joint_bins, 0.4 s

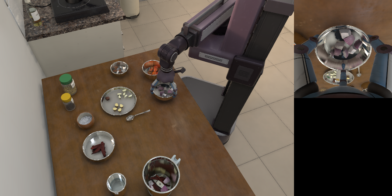R joints -72 2 27 0 -90 -28, 194 448 819, 0 0 -100, -17 99 0, 115, tips 0 -65 147, 56 32 147, -58 35 147. Torso joints 585. Camera -46 1189 1756, 26 -55 -80, -91 -41 -1

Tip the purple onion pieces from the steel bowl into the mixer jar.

128 128 128 128 128 128 180 128 128 128 127 129 128 128 129 128 160
